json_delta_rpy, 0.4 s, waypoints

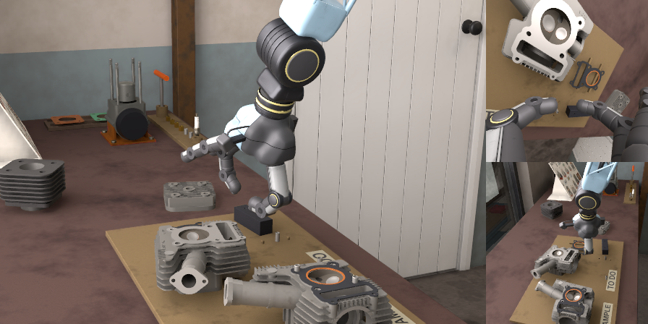R 669 21 117, 25 -26 -93, 67 -65 36, 30, tips 0 -28 158, 30 125 157, 0 26 161, -30 125 157. Camera 621 1205 540, 4 -96 -29, -100 -4 1

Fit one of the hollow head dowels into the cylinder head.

{"arm": {"position": {"x": -27.2, "y": -36.4, "z": -13.5}, "rotation": {"roll": 15.2, "pitch": -6.7, "yaw": -29.5}, "thumb": {"thumb_x": 0.0, "thumb_y": -0.6, "thumb_z": 0.1}, "index": {"index_x": 0.0, "index_y": -0.6, "index_z": 0.8}, "middle": {"middle_x": 0.0, "middle_y": 0.1, "middle_z": -0.1}, "ring": {"ring_x": 0.0, "ring_y": -0.1, "ring_z": 0.1}}}
